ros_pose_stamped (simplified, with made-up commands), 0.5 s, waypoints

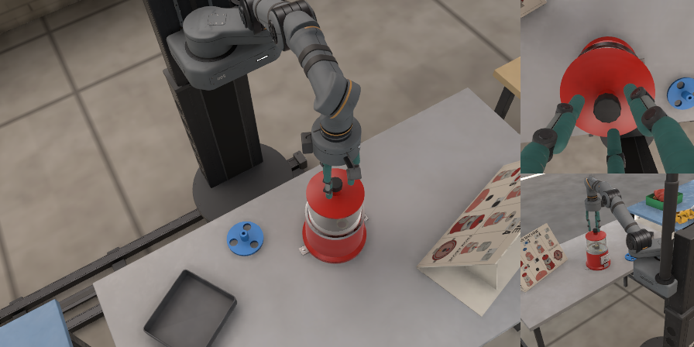R 621 52 278, 0 1 -100, 55 -83 -1, 56. Base. Camera 1151 -307 1305, -52 18 -83, 47 87 -11
pose: {position: {x: 0.6206, y: 0.0520, z: 0.2783}, orientation: {x: -0.958, y: -0.288, z: 0.000, w: 0.004}}
gripper: {position: 0.0559}
base: {forward: 0.0000, left: 0.0000, turn_left: 0.000}

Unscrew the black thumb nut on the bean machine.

pose: {position: {x: 0.6208, y: 0.0522, z: 0.2687}, orientation: {x: -0.958, y: -0.288, z: -0.001, w: 0.004}}
gripper: {position: 0.0189}
base: {forward: -0.0001, left: 0.0000, turn_left: 0.000}
